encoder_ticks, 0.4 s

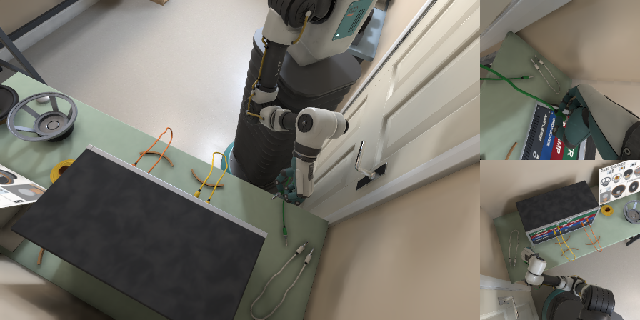R joints 5 10 130 -16 -103 -26, 370 -357 1022, -11 -57 -81, 98 9 -19, 3, tips 17 34 107, 20 57 107, 7 46 62, -11 44 55, -22 42 51. Torso joints 427. Base. Camera 472 -624 1632, -35 31 -88, 47 88 12
2106,2158,3530,1871,877,1752,3,17,34,107,20,57,107,7,46,62,-11,44,55,-22,42,51,427,0,0,2048

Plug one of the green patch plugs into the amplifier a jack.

2037,2250,3450,1982,892,1682,0,19,45,102,22,45,98,7,45,62,-11,44,55,-22,42,51,427,0,0,2048
